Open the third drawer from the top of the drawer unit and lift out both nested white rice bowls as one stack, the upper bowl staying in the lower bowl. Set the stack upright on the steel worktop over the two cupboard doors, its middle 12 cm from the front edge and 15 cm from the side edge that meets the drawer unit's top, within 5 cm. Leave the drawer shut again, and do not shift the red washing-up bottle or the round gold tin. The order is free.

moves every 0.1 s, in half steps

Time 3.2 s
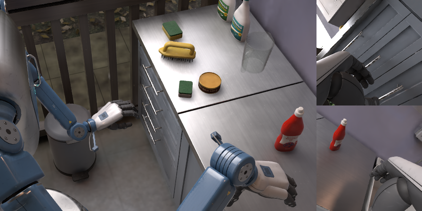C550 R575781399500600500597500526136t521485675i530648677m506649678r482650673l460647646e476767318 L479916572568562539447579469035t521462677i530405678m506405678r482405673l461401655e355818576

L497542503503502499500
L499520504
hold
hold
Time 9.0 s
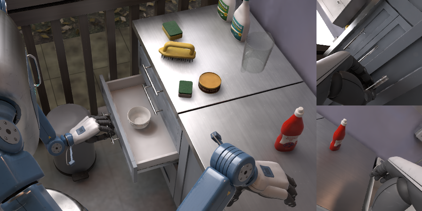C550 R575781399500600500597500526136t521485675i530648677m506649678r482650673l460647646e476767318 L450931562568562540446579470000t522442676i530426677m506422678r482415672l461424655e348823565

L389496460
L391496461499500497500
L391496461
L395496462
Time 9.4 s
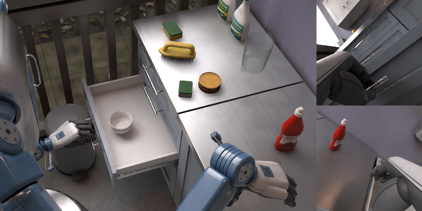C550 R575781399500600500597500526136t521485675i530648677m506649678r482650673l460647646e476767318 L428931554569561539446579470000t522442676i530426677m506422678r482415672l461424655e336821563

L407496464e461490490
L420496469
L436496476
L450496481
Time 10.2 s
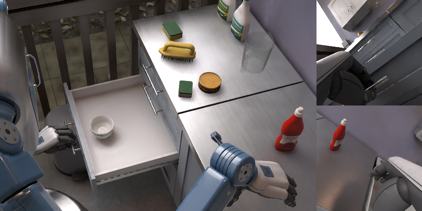C550 R575781399500600500597500526136t521485675i530648677m506649678r482650673l460647646e476767319 L408931548569561539446579470000t522443676i530426677m506422678r482415672l461424655e327819559

hold
L496494499t503477491i499509496m500507497r501503499
L494494498t501492498i500503499m500502499r500501500
L493496497t500501500i500499500m500499500r500499500
L493496497l500499500
L493498497i500499500m500499500r500499500l500498500
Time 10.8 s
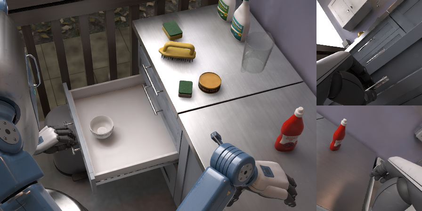C550 R575781399500600500597500526136t521485675i530648677m506649678r482650673l460647646e476767319 L407931547569561539447579470002t521446676i530424677m506421678r482414672l461424655e327819559

L493498497t500499500i500499500r500499500
L489494496t500501499i500497500m500497499r500497500l500496500
L483488494t500506499i500492500m500493499r500493500l500492500
L471474491499500502500t501511499i500488500m500489499r500490500l498487500
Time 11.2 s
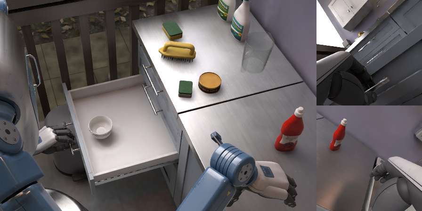C550 R575781399500600500597500526136t521485675i530648677m506649678r482650673l460647646e476767319 L406930546568561539447579470009t521449676i530421677m506417678r482411672l461420655e325818559

L464458488497498503500t501514499i500486501m500488500r500488500l500488500
L475436493493492508500t500515500i500487501m500489500r500488500l501490500
L494420498491490514500t500511501i500488501m500490501r500489500l501488500
L507408503487488518500t500509501i500489500m500490500r500489500l501487500
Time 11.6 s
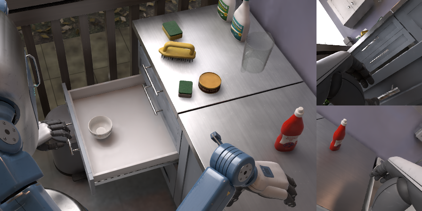C550 R575781399500600500597500526136t521485675i530648677m506649678r482650673l460647646e476767319 L401919545562568539443574464041t521466676i530404678m506403678r482396672l461405655e316810568

L515400506484484520500t500509501i500489500m500490500r500489500l500485500
L525402512483482521500t500510500i500489500m500490500r500489500l500486500e480442565
L536418518481480521500t500511500i500489500m500489500r500489500l500488500e496454556
L548444527480480520500t500511500i500489500m500489500r500489500l500491500
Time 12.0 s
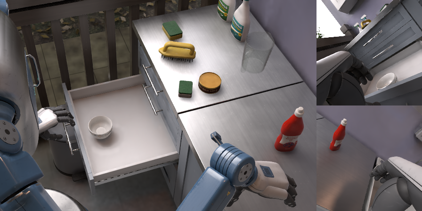C550 R575781399500600500597500526136t521485675i530648677m506649678r482650673l460647646e476767319 L405901547545582537437558448066t521477677i530390678m506390678r482382672l461386656e311797582

L558470533478478517500t500511500i500489500m500489500r500489500l500491500
L567490538479476516500t500511500i500489500m500489500r500489500l500490499
L572502542479476516500t500511500i500489500m500489500r500489500
L575510544477476517500t500511500i500489500m500489500r500489500l500493498e543518512
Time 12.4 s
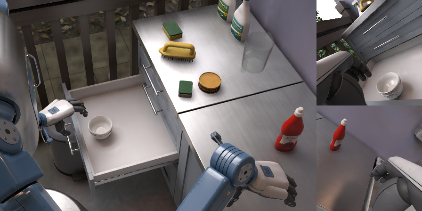C550 R575781399500600500597500526136t521485675i530648677m506649678r482650673l460647646e476767319 L415898552530591530441542431090t521489677i530378678m506377678r482369672l461375655e315797586

L577512546477476517500t500511500i500489500m500489500r500489500l500492498e549520512
L575512546478476517500t500511500i500489500m500489500r500490500l500491497e552524509
L573510545478476517500t500512500i500490500m500489500r500492500l500490496e554526505
L568508541479478516500t500511500i500490500m500489500r500493500l499489495e554524504
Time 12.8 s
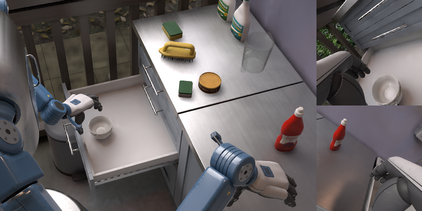C550 R575781399500600500597500526136t521485675i530648677m506649678r482650673l460647646e476767319 L430901561514597517450522416119t521503677i530363678m506363678r482356673l461365652e326801588

L559508535482482514500t500510498i500495500m500489500l499489494
L543506527487486512500i500494499
L527502519491490507500
L514500509
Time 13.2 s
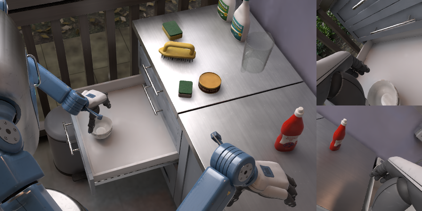C550 R575781399500600500597500526136t521485675i530648677m506649678r482650673l460647646e476767318 L441904567503600506459506409136t521515675i530356679m506351678r482350673l461357648e334805588

L505500504l499496498
hold
hold
hold
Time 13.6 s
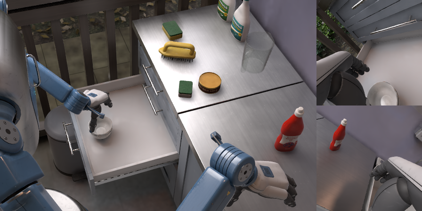C550 R575781399500600500597500526136t521485675i530648677m506649678r482650673l460647646e476767318 L442904568502600505460505408136t521516675i530354678m506351678r482350673l460353646e334805587

L498510499
L498522499
L496540499
L497552497e513518483
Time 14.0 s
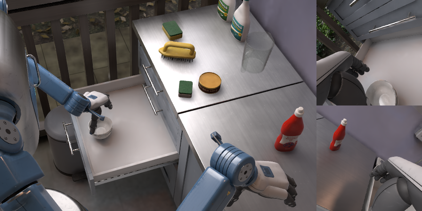C550 R575781399500600500597500526136t521485675i530648677m506649678r482650673l460647646e476767318 L442908568502600505460505408136t521515675i530353678m506351678r482350673l460353646e335807586

L497560497
L500556500
L498554499
L497552501
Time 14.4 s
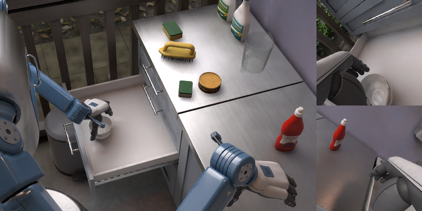C550 R575781399500600500597500526136t521485675i530648677m506649678r482650673l460647646e476767318 L442920567502600505460505408136t521515675i530353678m506351678r482350673l460353646e337811581

L498542499
L497528501
L500514500
hold
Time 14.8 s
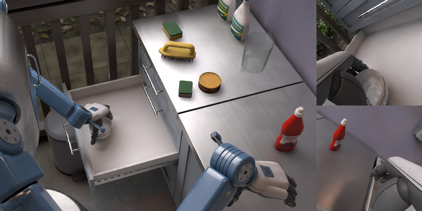C550 R575781399500600500597500526136t521485675i530648677m506649678r482650673l460647646e476767318 L442927567502600505460505408136t521516675i530353678m506351678r482350673l460353646e338813578

hold
L497498501t501500500i500498499
Lt501497502i500499500m500502500r500502500l500501501
Lm500505500r500505500l500503502
Li500499500r500505500
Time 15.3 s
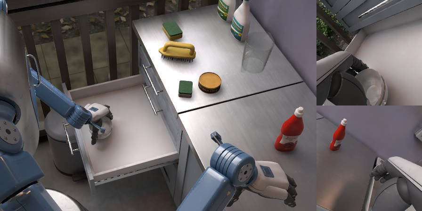C550 R575781399500600500597500526136t521485675i530648677m506649678r482650673l460647646e476767318 L442927567502600505460506408136t522512676i530353677m506354678r482354673l460355647e338813578

Lm500505500r500505500
Lt499500500m500505500r500505500l500503502
Li500498499m500505500r500505500l500504502
Lm500505500r500505500
Li500497499m500505500r500505500
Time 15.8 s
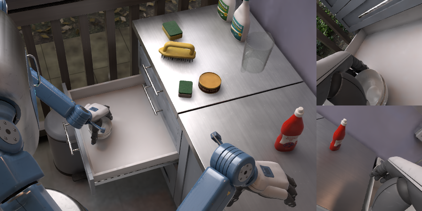C550 R575781399500600500597500526136t521485675i530648677m506649678r482650673l460647646e476767318 L442927567502600505460506408133t521512676i530355678m506361678r482361672l460360650e338813578

Lm500505500r500506500l500502501
Lm500505500r500506500
Lm500505500r500506500l500502501
Lm500505500r500506500l500503501
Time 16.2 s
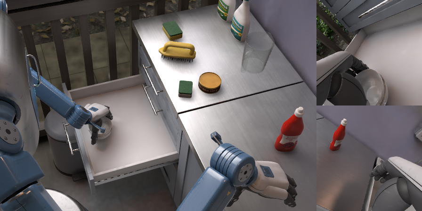C550 R575781399500600500597500526136t521485675i530648677m506649678r482650673l460647646e476767318 L442927567502600505460506408131t521512676i530354678m506366678r482367672l460362651e338813578

Lm500505500r500506500l500504502
Lm500505500r500505500
Lm500505500r500505500
Lm500505500r500505500l501502501
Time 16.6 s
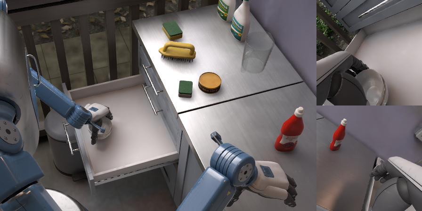C550 R575781399500600500597500526136t521485675i530648677m506649678r482650673l460647646e476767318 L442927567502600505460506408128t521513676i530353678m506373678r482376672l460366652e338813578

Lt500487503i500506502m500502500r500493500l501500500
Lt500473505i499513504m500505500
Lt501462505i499518504m500508499
Lt501469503m500512499
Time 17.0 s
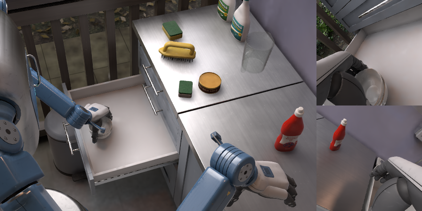C550 R575781399500600500597500526136t521485675i530648677m506649678r482650673l460647646e476767318 L442927567502600505460506408116t521502679i530359679m506371678r482368672l461366652e338813578

L500498500i499515503m500515498
L500492500m500516498e505496508
L498480499t500477502
L497462501i500515503
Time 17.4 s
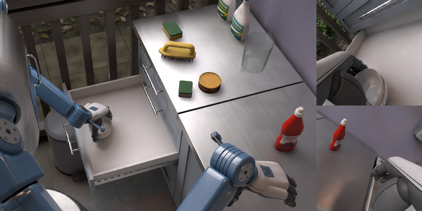C550 R575781399500600500597500526136t521485675i530648677m506649678r482650673l460647646e476767318 L442925567502600505460506408112t522498679i529359679m506371678r482368672l461366652e338812579

L497444497
L498422493
L499408487e491476529
L500404483e496478526
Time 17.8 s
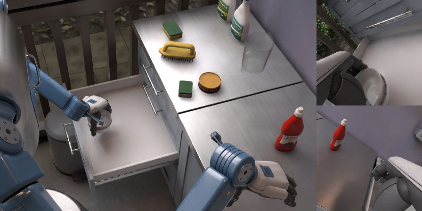C550 R575781399500600500597500526136t521485675i530648677m506649678r482650673l460647646e476767318 L441909565503600505460506408112t522499679i531360679m505372678r482368672l461366652e335808584

L502408479e498484521
L502420479t499477502i498515503e499492513
L502434484e503494510
L502456488
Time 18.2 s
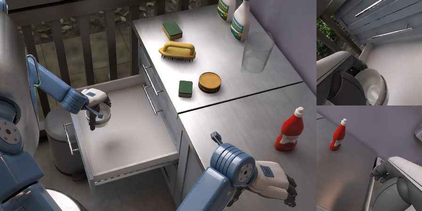C550 R575781399500600500597500526136t521485675i530648677m506649678r482650673l460647646e476767318 L442896562503600505461506408112t522499679i531359679m505372678r482368672l461366652e334805587

L501472492
hold
L498494499
hold
L500496500
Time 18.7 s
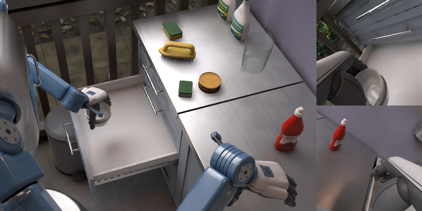C550 R575781399500600500597500526136t521485675i530648677m506649678r482650673l460647646e476767318 L442892561502600505460506408112t522499679i531359679m505372678r482368672l461366652e334805587

hold
Lt498477502i497516503m502515499
L500492500
L503484497500502500500
L510466495500506500500
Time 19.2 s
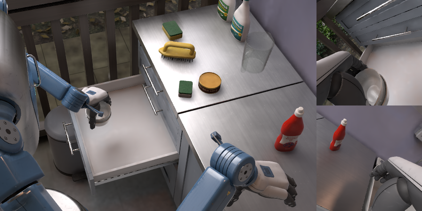C550 R575781399500600500597500526136t521485675i530648677m506649678r482650673l460647646e476767318 L443891561502600505460506409112t520499679i530360679m505372678r482368672l461366652e334805587

L520446493500510500500
L530424490500514500500e526486527
L537406486500518500500e535484532
L544394487500520500500e539484532
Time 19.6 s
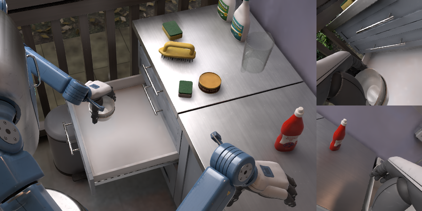C550 R575781399500600500597500526136t521485675i530648677m506649678r482650673l460647646e476767318 L448877559503600505452506413112t520499679i530360679m505372678r482368672l461366652e338802592

L544392485497520501500e542488531
L544390485497520501500e545488528
L542390484500520500500e550490526
L544390485500520500500e555490525
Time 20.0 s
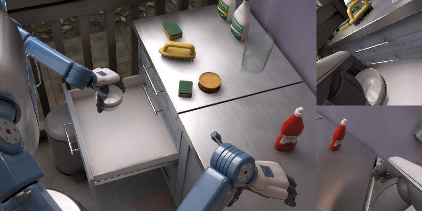C550 R575781399500600500597500526136t521485675i530648677m506649678r482650673l460647646e476767318 L456858556503600504441505419112t520499679i530360679m506372678r482368672l461366652e346800598

L544392485500520500500e558494522
L544390485498520499500e563494520
L545392483498522499500e568494517
L548394482500522500500e577496512
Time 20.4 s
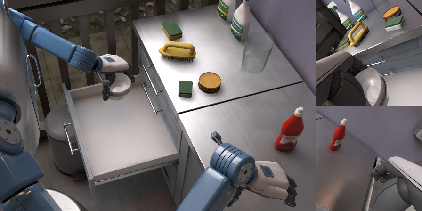C550 R575781399500600500597500526136t521485675i530648677m506649678r482650673l460647646e476767318 L467834552504600504428505430112t520499679i530360679m506372678r482368672l461366652e359798602

L553398478500522500500e588500504
L563406470500522500500t500478502e600506497
L572416463498522499500e609508488
L581430456498522499500e615508480
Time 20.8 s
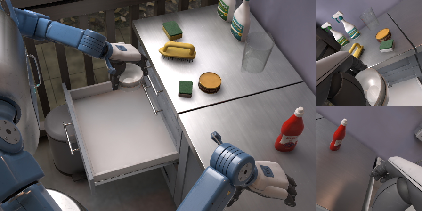C550 R575781399500600500597500526136t521485675i530648677m506649678r482650673l460647646e476767318 L480815546504600503418505443112t520500679i530360679m506372678r482368672l461366652e378799601

L587444452498524499500
L591460447500522500500
L595474442499520497500
L596486438499520497500
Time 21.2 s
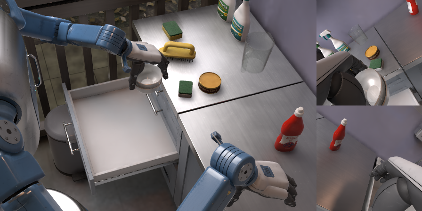C550 R575781399500600500597500526136t521485675i530648677m506649678r482650673l460647646e476767318 L499807535503600503410504456112t520500679i530360680m506372678r482368672l461366652e401800594

L596496440499520497500
L594500439499518497500
L594502439498518495500e571496459
L596502440498518495500e570492458
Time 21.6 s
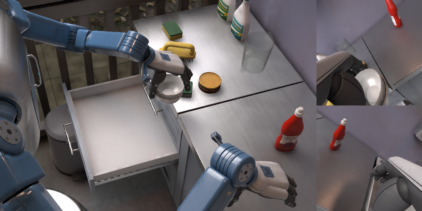C550 R575781399500600500597500526136t521485675i530648677m506649678r482650673l460647646e476767318 L519807522503600502405504469112t520500679i530360680m506372678r482368672l461366652e419800584

L595504442498518495500e566490457
L596502440497518497500e567488453
L596502440499518497500e566486450
L596502440500516496500e564484450
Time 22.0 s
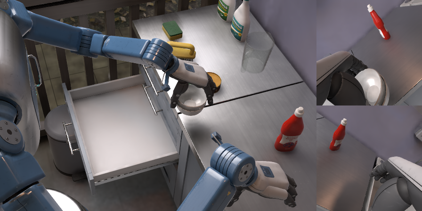C550 R575781399500600500597500526136t521485675i530648677m506649678r482650673l460647646e476767318 L539808509503600502402503483112t520500679i530360680m506372678r482368672l461366652e434796575

L595502442498516495500
L592504443498516495500t501478502
L590506444498518495500
L577520450498514495500
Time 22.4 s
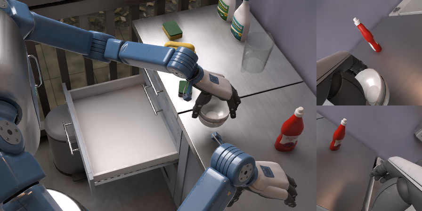C550 R575781399500600500597500526136t521485675i530648677m506649678r482650673l460647646e476767318 L559809497503600501400503495112t521500679i530361680m506372679r482368672l461366652e447791564

L558534464498510495500
L533550481498506495500
L511554494
L497550501
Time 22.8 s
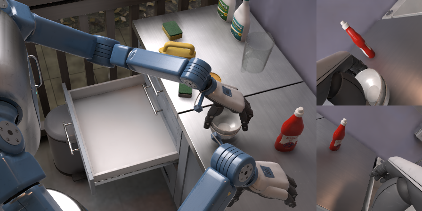C550 R575781399500600500597500526136t521485675i530648677m506649678r482650673l460647646e476767318 L568818491504600500400504501112t521500679i529361680m506372679r482368672l461366652e450792558

L494538504
L496524505e493506502
L497514503
L497514503
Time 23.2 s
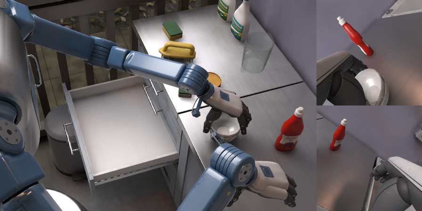C550 R575781399500600500597500526136t521485675i530648677m506649678r482650673l460647646e476767318 L568822491506600500400506501111t521499679i529361680m506372678r482368672l461366652e448794559

hold
hold
hold
L495514502t500489502i499507502m501507500
Lt500499500i500501500m500500501
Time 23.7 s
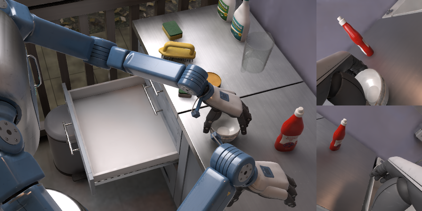C550 R575781399500600500597500526136t521485675i530648677m506649678r482650673l460647646e476767318 L568823491506600500400506501112t521500679i530361680m505373678r482368672l461366652e448794559

Lt500501500i499500500m500499500r500499500
Li499500500l500499500
L497504503m500499499r500498500l500498499
Lt500499501i500501500m500499500r500498500
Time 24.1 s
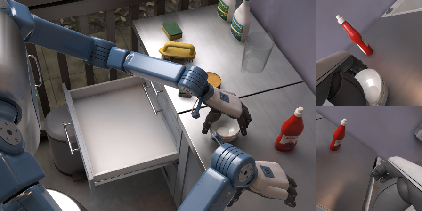C550 R575781399500600500597500526136t521485675i530648677m506649678r482650673l460647646e476767318 L568824491506600500400506501118t521504678i529358679m505371678r482367672l461367653e447794558

Lt500503500i500499500m500495500r500494500l500494497
Lt501508498i500496499m501487500r500489500l499491496
Lt501509497i501495498m501482499r500490500l499487494
Lt501510497i501496498r500491500l498488494
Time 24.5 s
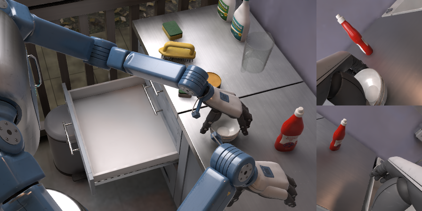C550 R575781399500600500597500526136t521485675i530648677m506649678r482650673l460647646e476767318 L568824491505600500400505501131t521510677i530354678m506361678r482358673l462362651e447794558

Lt500505499m500493500r500494500
Lt500501500
Li500495498
hold
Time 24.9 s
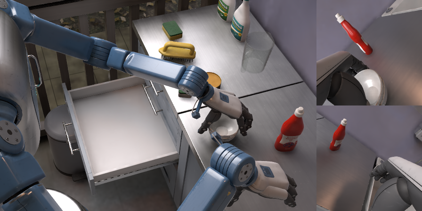C550 R575781399500600500597500526136t521485675i530648677m506649678r482650673l460647646e476767318 L568825491505600500400505501136t521516675i530356678m506351678r482351673l460354646e447794558

L497492501i500494498
L497484501i500492498
L497468501t500499500i500492497
L497450501i500497499
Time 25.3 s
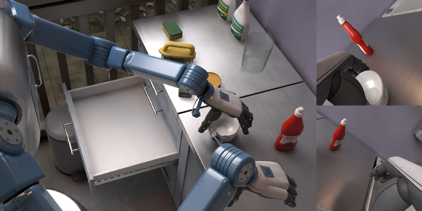C550 R575781399500600500597500526136t521485675i530648677m506649678r482650673l460647646e476767318 L568822491505600500400505501136t521516675i530350676m506351678r482351673l460354646e448794559

L497428503i500501501
L494410504t500501500
L474416518
L446442540
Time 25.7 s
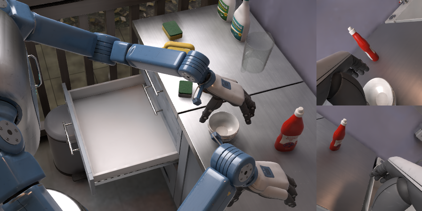C550 R575781399500600500597500526136t521485675i530648677m506649678r482650673l460647646e476767318 L566806492506600500400506500136t521516675i530352677m506351678r482351673l460354646e451789560

L422474558e460506560
L415492566e447512567
R497496503 L421498560e447510559
L432502549
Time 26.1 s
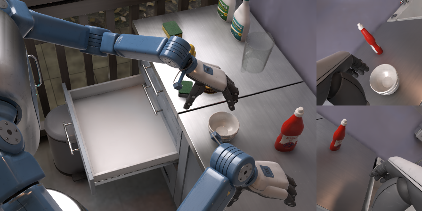C550 R575781399500600500597500526136t521485675i530648677m506649678r482650673l460647646e476767318 L551803504507600500400507500136t521516675i530352677m506351678r482351673l460354646e441792574

L448502536
L465502523
L482500514
L491500507
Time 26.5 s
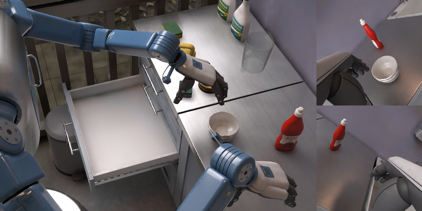C550 R575781399500600500597500526136t521485675i530648677m506649678r482650673l460647646e476767318 L543803509506600500400506501136t521516675i530352677m506351678r482351673l460354646e435793579

hold
hold
hold
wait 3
L495498502
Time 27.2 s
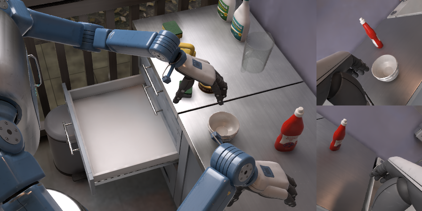C550 R575781399500600500597500526136t521485675i530648677m506649678r482650673l460647646e476767318 L543803510505600500400505501136t521516675i530352677m506351678r482351673l460354646e435793579

hold
hold
hold
L491500507500498500500t500497501i500507501m500503500r500504500l500503502
L480502514t500493502i500511501m500507500r500507500l500505503
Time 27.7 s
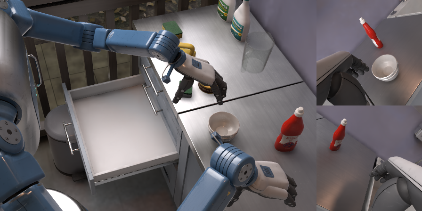C550 R575781399500600500597500526136t521485675i530648677m506649678r482650673l460647646e476767318 L542803510505600500400505500136t521515675i530353677m506351678r482351673l460354646e434793579

L461506528501494498500t500490501i500512501m500510500r500510500l500508504
L444510541501492496500t500489501i500511500m500511500r500510500l500508504
L426514553501490496500t500490500i500510500m500511500r500511500l500508504
L414518562499488497500t500490500i500511500m500511500r500511500l500507503
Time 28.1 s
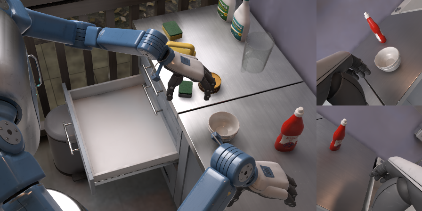C550 R575781399500600500597500526136t521485675i530648677m506649678r482650673l460647646e476767318 L532805517508600501400508495114t522502677i530369678m506365678r482364673l460365652e423795586

L409520566499486497500t500490500i500511500m500511500r500511500l501509503
L406522567501486498500t500490500i500511500m500511500r500510500l501510502
L406522567503486499500t500490500i500511500m500511500r500510500l500510501e400494556
L406524567503486499500t500491500i500510500m500511500r500511500l500509500
